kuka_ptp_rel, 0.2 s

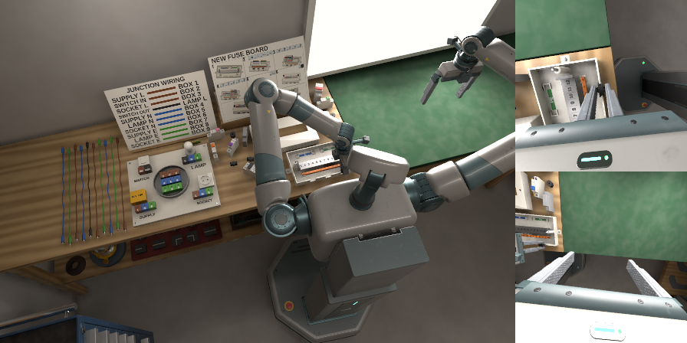R joints -4 120 25 112 -54 96 -148, 417 -452 350, 0 0 -100, 0 -100 0, 128. L joints 106 1 -110 124 -89 54 34, 344 -116 46, -7 -18 -98, -100 -4 8, 20. Torso joints 617. Base. Camera -303 347 1408, 46 -6 -88, -19 -98 -3

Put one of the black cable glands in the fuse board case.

R: PTP_REL {A1 -0.02, A2 0.03, A3 0.02, A4 -0.09, A5 0.03, A6 0.04, A7 -0.06}
L: PTP_REL {A1 2.06, A2 -3.05, A3 -0.81, A4 0.09, A5 -0.81, A6 1.60, A7 3.54}
L: GRIP(0.0)
